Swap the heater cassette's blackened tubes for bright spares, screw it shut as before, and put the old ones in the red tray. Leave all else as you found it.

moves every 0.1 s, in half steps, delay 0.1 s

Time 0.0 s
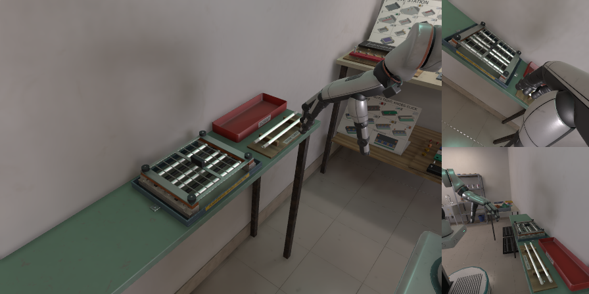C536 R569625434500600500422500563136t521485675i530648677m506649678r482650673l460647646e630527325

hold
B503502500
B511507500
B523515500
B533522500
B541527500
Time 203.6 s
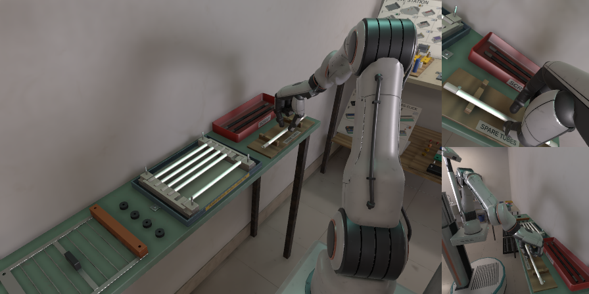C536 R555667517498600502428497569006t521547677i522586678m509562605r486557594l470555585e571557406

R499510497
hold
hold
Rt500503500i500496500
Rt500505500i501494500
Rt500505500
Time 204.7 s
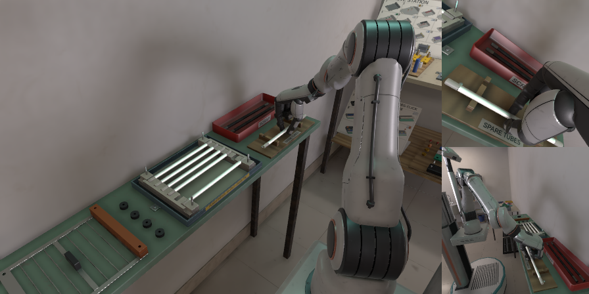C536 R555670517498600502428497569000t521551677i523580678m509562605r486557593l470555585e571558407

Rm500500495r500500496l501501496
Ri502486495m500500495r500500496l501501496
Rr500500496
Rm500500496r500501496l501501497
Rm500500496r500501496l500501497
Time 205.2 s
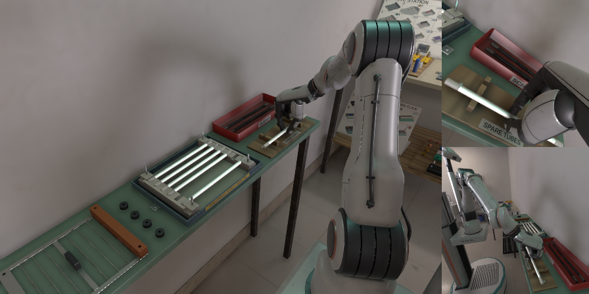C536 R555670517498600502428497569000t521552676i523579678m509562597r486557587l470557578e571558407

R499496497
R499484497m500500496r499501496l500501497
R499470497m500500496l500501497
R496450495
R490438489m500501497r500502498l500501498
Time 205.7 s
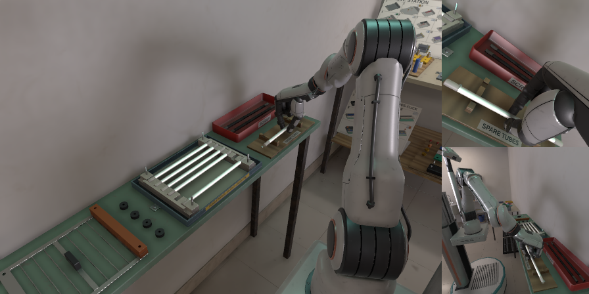C536 R555667517498600503428496569000t521552676i523579678m510562592r486558581l470558574e571557406

R478436478
R465448465
R446468450
R433484437
R422492427
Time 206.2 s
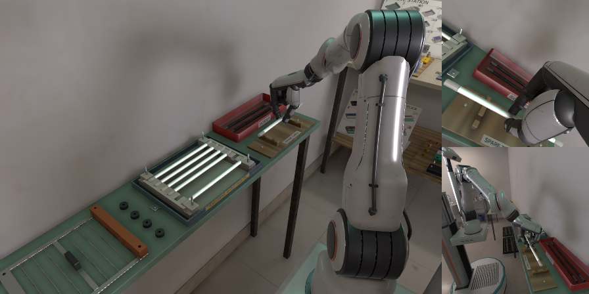C536 R548654510498600503428496569000t521552676i523579678m510563589r486560580l469559572e567550395

R420494423
R420498423
R421498426
R421498426
R419496425
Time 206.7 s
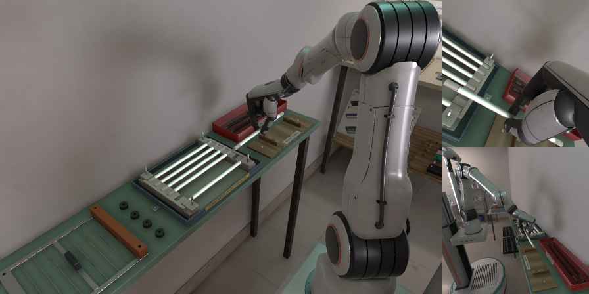C536 R527653490498600503428496569000t521552676i523579678m510563589r486560580l469559572e561543378

R419498425
R421498426
R419498425
R421496426
R426498429
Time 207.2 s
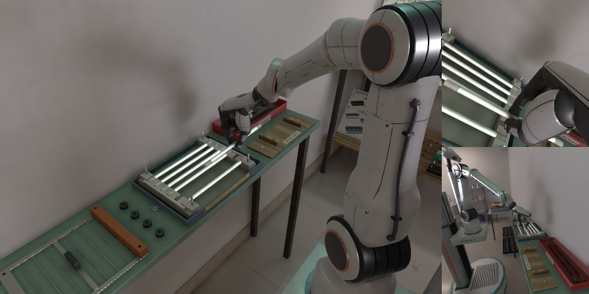C536 R505653470498600503428497569000t521552676i523579678m510563589r486560580l469559572e560540363

R432502434
R444512449
R460522462
R476536477
R486544485
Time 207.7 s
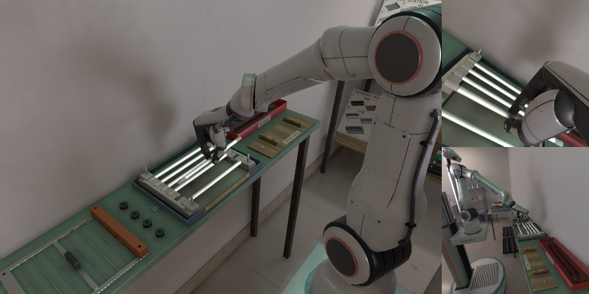C536 R488656455499600503428497569000t521552676i523579678m510563589r486560580l469559572e561540357

R493540491
R499530497
R502514501
R503504499500500500500t503515495m500501500r499501499
R501498498
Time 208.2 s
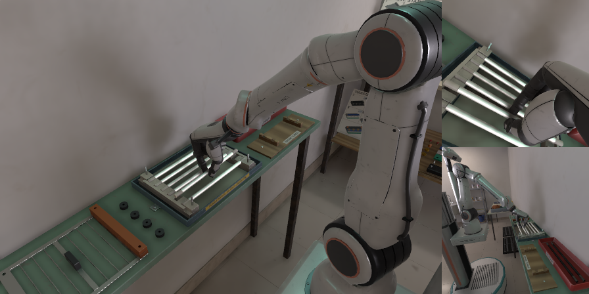C536 R486665453498600502428497569000t521552676i523579678m510563589r486560580l469559572e558540362

hold
hold
R502500501502502501500
R502502504
R503508502500502500500
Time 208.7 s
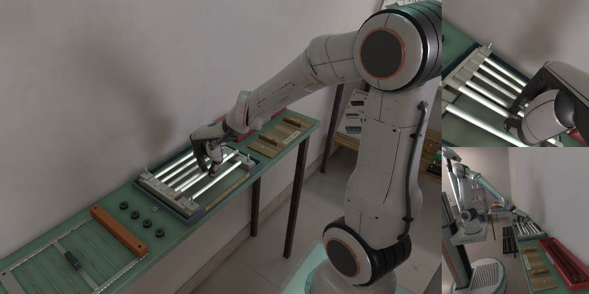C536 R486665453498600503428496570000t522552676i523579678m510564589r485561579l469559572e558540362

R502512501
R501512498501498498500
R501508498
R501504498500502500500
R499500497499506502500
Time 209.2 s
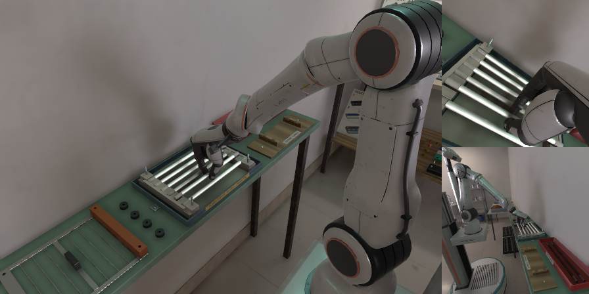C536 R486668453499600503428497569000t522552676i523579678m510564589r485561579l469559572e557541363

R498498496
R498498496500498500500
hold
hold
hold
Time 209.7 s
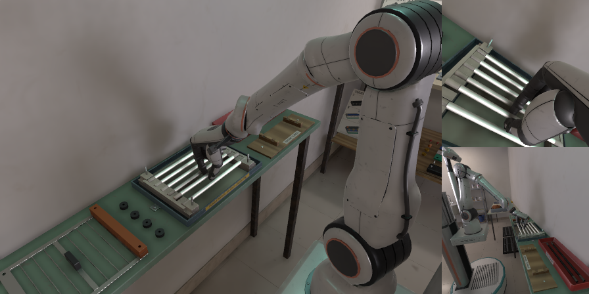C536 R486668453498600503429497570000t521552676i523579678m510564589r485561579l469559572e557541363

Rt501507498i501493498
Rt501500500i500499500
Rt500499500i500501500
Rt500498500i500502500
Rt500497500i500503500
Rt500496500i499504500
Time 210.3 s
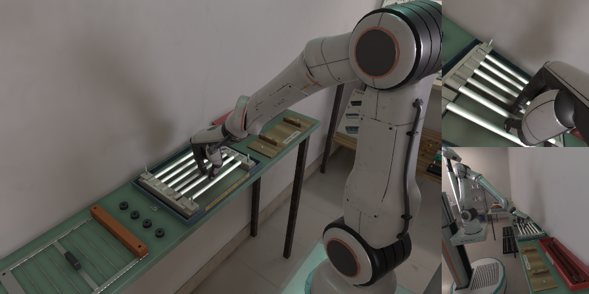C536 R486668453498600503429497570000t521552676i523580678m510564589r485561579l469559572e557541363

Rt500495500i499505500
Rt500494501i499506501
Rt500493501i499506501
Ri499507501r501500500l499500500
R498498496t501492502i499508502
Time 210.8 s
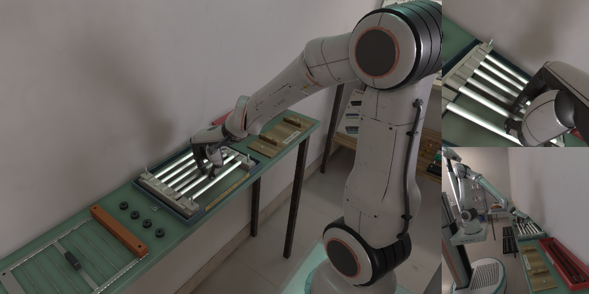C536 R486668453498600503429497570000t521551675i523580677m510564589r485561579l469559572e557541363

R492496490t500491502
R489494484i498509502
R485494482t501491502i499509502
R487494483t501492502i499508502r499500500l501500500
R487492483i499507502
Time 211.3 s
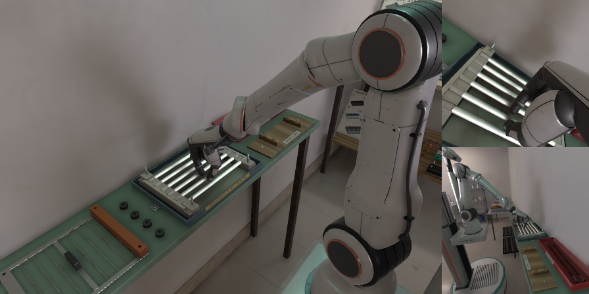C536 R484667450498600503429497570005t521548676i522584678m510564589r487560579l468559572e558540362

R489488487
R492486490i499504501
R495480493t500497501i499502500
R496474495t500502500i500498499m500499502r500499501l501499501
R498462499t500506499i501496499m500497505r500499505l500500504
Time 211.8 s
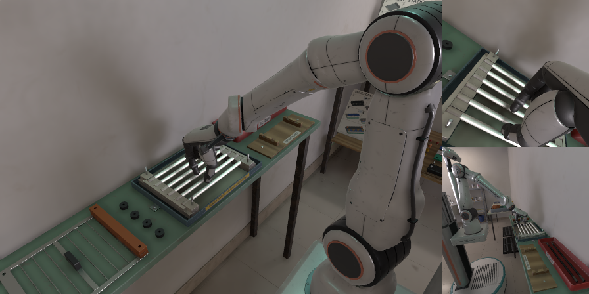C536 R482664447498600503429497571015t522541677i521590679m510564589r486560579l468559572e559540359

R500450500m500496508r500498505l501498505
R503446499m499499510r500498510l501497509
R503456499500498500500m499500507l501498505
R500474500m499500505r500500505l500501504
R500490500500500500500m500500503r500500503l501500502
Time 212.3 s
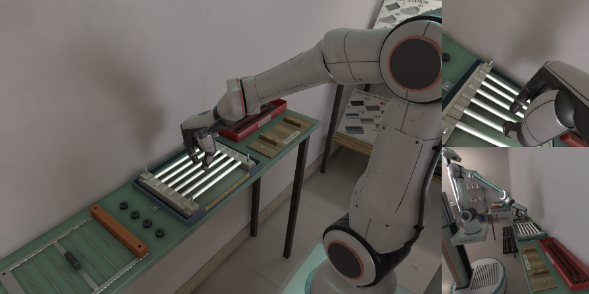C536 R482652447498600503429496570006t522547676i522586678m509561600r486557589l469556580e564540353

R500498500m500500503r500500503l501500502
Rm500501503
Rm500501503r500500502l500500502
hold
Rl501499501
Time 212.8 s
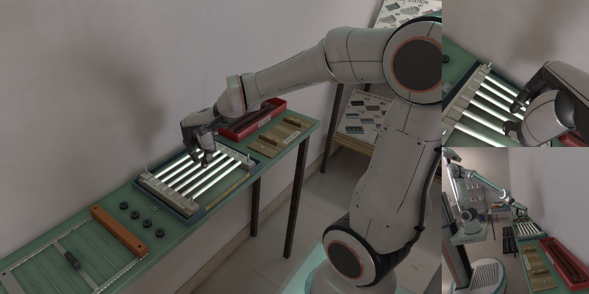C536 R481651447498600503429496570005t522547676i523586678m509561604r486557593l469556583e564540352

R502500501l501499501
R501502503
hold
hold
hold
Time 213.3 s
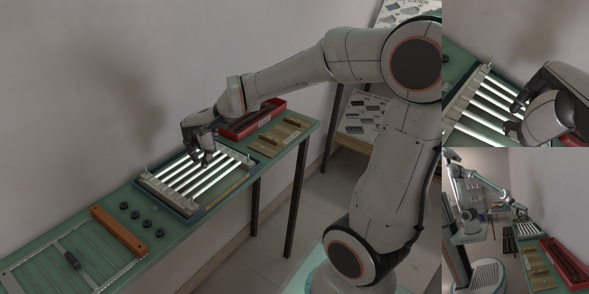C536 R481651447498600503429496570006t522547676i523586678m509562605r486557594l470555585e564540353

Rt499499501i499503501m500500501
Rt499486503i500518503m499501516
Rt499464504i500539503m497518547
Rt500448500i505549500m496557566
Rt501451496i509540497m498574555
Ri509526495m503566526
Ri507512497m504538504
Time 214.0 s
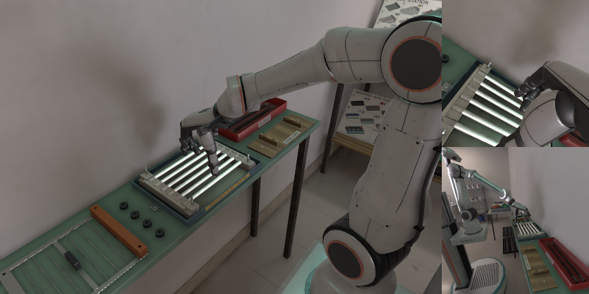C536 R481651447498600503429496570105t521497679i526637680m505610674r486557594l470555585e564540353

Rm503517499
hold
hold
hold
hold
hold
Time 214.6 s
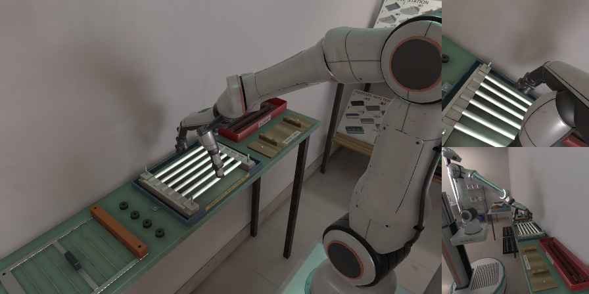C536 R481651447498600503429496570136t522484675i533649677m509649678r486557594l470555585e564540353

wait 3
R496498495500504500500t500510502i500494501m500496500
R490498489500508500500t500515502i500488501m500491500
R484500484500514500500t500517501i500487500m500489499
R479500481499516502500t499512500i500489500m500489500
R475500479499518502500t499510500i500489500m500488500
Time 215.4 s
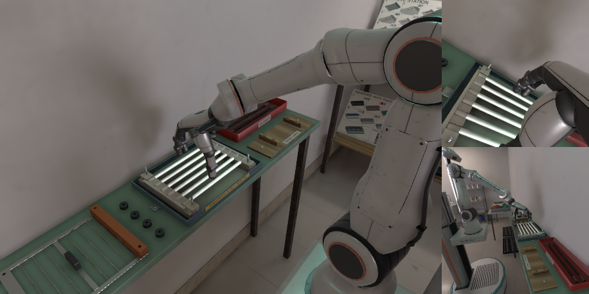C536 R479651445498600503435497576115t522501677i533635678m509639678r486557594l470555585e564540352

R473500475498522499500t499512500i500487500m500488500
R471500474498524499500t500514500i500488500m500488500
R470498476498524499500t500511500i500488500m500488500
R466500471499528502500t500509500i501488500m500488500
R457500466499534502500t500509500i501488500m500488500
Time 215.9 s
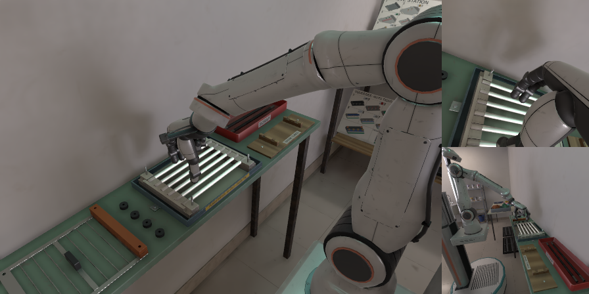C536 R471651439499600503453497588080t521518677i533617678m509621678r486557594l470555585e564540354

R456500465498536499500t500509500i500488500m500488500
R456500465498536499500t500509500i500488500m500488500
R458502464498536499500t500509500i500488500m500488500
R457502463498534499500t500509500i500495500m500488500
R457500466498534499500t500508500i500495500m500495500
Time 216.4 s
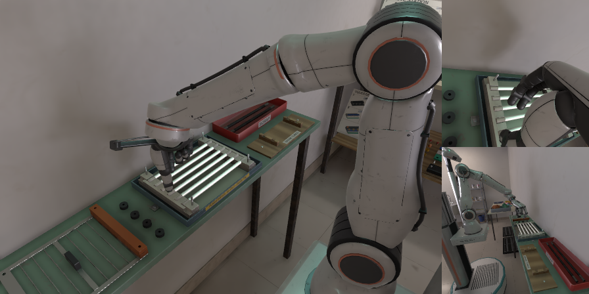C536 R459651429499600503485497599047t521531677i534598678m509602678r486557594l470555585e555540358

R457500466497536501500t500503500i500498500m500495500
R456500465497536501500i500499500m500499500
R458502464498534499500t501504499i499497499m500496499r500500499l500500499
R458500464498534499500t500502500i500499500m500499500r500499500l501500500
R456500465497536501500l501500500
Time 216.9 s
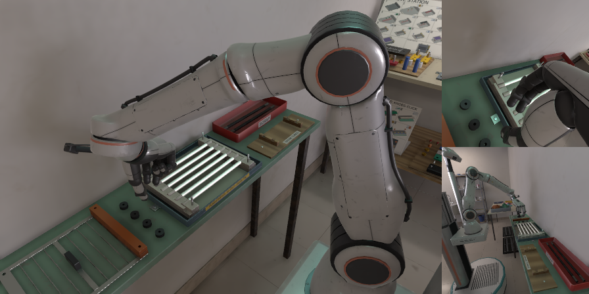C536 R447651419500600502519498598036t521538676i533594678m509595678r486557594l470555584e538544361

R456500465497536501500i500501500l500500501
R457502466496536500500i500501500
R463502469496536500500r500501500
R470502473497534501500
R477502480498534499500
